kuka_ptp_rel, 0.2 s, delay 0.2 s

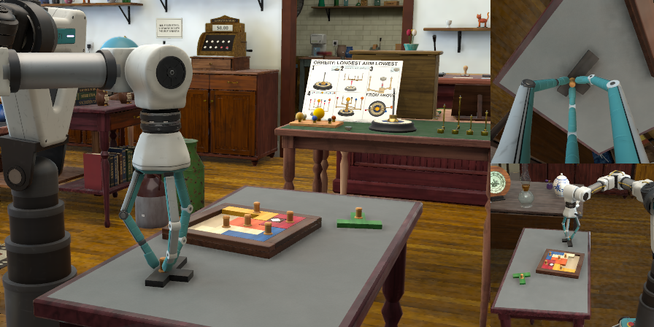R joints 72 75 -73 128 82 -89 40, 468 -353 826, 0 0 -100, 98 20 0, 15, tips 0 -13 199, 12 7 199, -12 7 199. Torso joints 282. Base. Camera 872 -1248 1166, -29 94 -19, 96 29 0

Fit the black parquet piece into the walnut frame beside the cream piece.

PTP_REL {A1 0.39, A2 -0.64, A3 0.29, A4 0.81, A5 0.36, A6 -0.77, A7 1.61}
GRIP(0.0)
SET_thumb({thumb_x 0.0, thumb_y 7.8, thumb_z -3.2})
SET_index({index_x -9.9, index_y -5.5, index_z -4.3})
SET_middle({middle_x 9.3, middle_y -5.5, middle_z -4.4})
